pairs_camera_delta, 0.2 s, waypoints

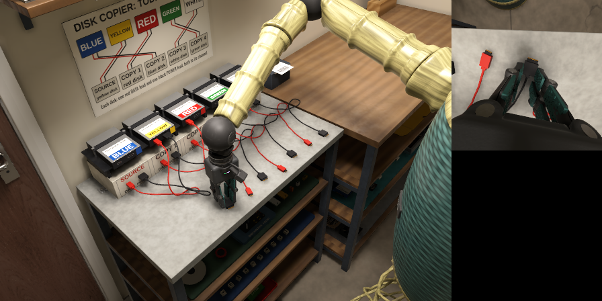R -3 133 1133, 6 76 65, -86 37 -35, 23. Camera 861, -7 -75 -65

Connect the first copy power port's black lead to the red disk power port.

position x=-1 y=-15 z=-13 rotation rx=+0.0 ry=+0.0 rz=+0.1 grip=-23
